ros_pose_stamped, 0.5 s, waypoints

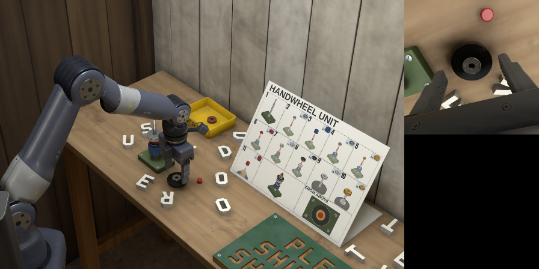R 336 -422 866, 0 0 -100, -84 -55 0, 72. Base. Camera -1140 -375 2153, 79 -6 -61, -8 -100 0
pose: {position: {x: 0.3355, y: -0.4221, z: 0.8658}, orientation: {x: 0.879, y: -0.477, z: 0.000, w: 0.001}}
gripper: {position: 0.0721}
base: {forward: 0.0000, left: 0.0000, turn_left: 0.000}

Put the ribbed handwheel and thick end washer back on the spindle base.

pose: {position: {x: 0.3352, y: -0.4225, z: 0.8369}, orientation: {x: 0.879, y: -0.477, z: 0.000, w: 0.001}}
base: {forward: 0.0001, left: 0.0000, turn_left: 0.000}
